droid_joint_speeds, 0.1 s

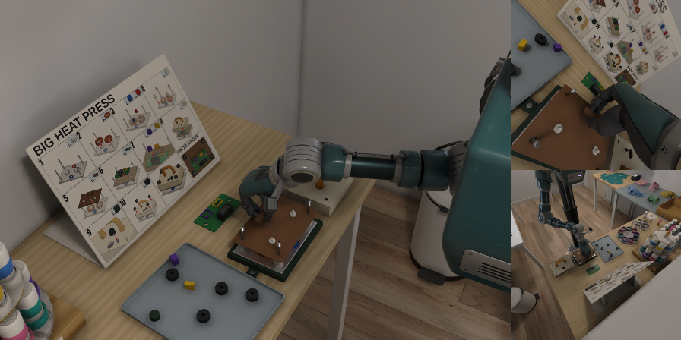R joints 7 26 -24 100 4 -68 27, 504 -195 71, -5 -15 -99, 100 -2 -5, 8, tips 17 33 124, 25 57 125, 9 56 125, -10 43 56, -22 42 50. Torso joints 842. Base. Camera 73 631 1024, 35 -66 -66, -88 -47 -1

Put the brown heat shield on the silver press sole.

[-0.01, -0.02, -0.01, -0.04, -0.03, 0.05, 0.01, 1.00, 0.000, 0.000, 0.000, 0.000, 0.000, 0.000, 0.000, 0.000, 0.000, 0.000, 0.000, 0.000, 0.000, 0.000, 0.000, 0.000, 0.000, 0.000, 0.00]
